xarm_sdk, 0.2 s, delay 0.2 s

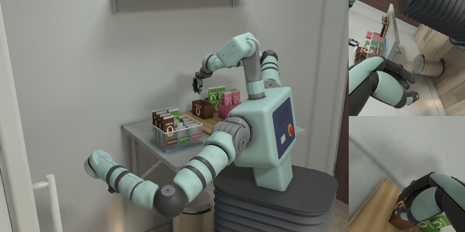R 505 -368 195, 6 -4 -100, 84 -54 7, 13, tips 13 27 104, 20 52 105, 5 52 105. L 433 375 21, 32 -16 -93, 23 97 -8, 13, tips 12 -27 104, 21 -53 105, 5 -52 105. Base. Camera -340 1252 701, 49 -80 -33, -86 -51 -2
right.set_servo_cartesian([504.7, -367.7, 195.0, 175.9, -0.1, 57.2])
right.set_gripper_position(138)
right.move_thumb(12.7, 26.7, 104.1)
right.move_index(20.0, 52.3, 105.3)
right.move_middle(5.2, 52.4, 104.9)
left.set_servo_cartesian([433.1, 375.2, 21.0, -175.0, 20.6, 168.2])
left.set_gripper_position(141)
left.move_thumb(12.2, -26.6, 104.0)
left.move_index(20.5, -52.5, 104.9)
left.move_middle(5.3, -52.5, 104.8)
base.move(0.0, 0.0, 0.0)

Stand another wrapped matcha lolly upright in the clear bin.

right.set_servo_cartesian([502.5, -462.1, 195.3, 175.7, 0.0, 56.1])
right.set_gripper_position(145)
right.move_thumb(12.8, 26.1, 104.2)
right.move_index(20.0, 52.8, 105.4)
right.move_middle(5.1, 52.2, 104.9)
left.set_servo_cartesian([433.1, 375.0, 21.0, -175.0, 20.6, 168.2])
left.set_gripper_position(147)
left.move_thumb(12.2, -26.5, 104.0)
left.move_index(20.5, -52.6, 104.9)
left.move_middle(5.3, -52.7, 104.9)
base.move(0.0, 0.2, 0.0)
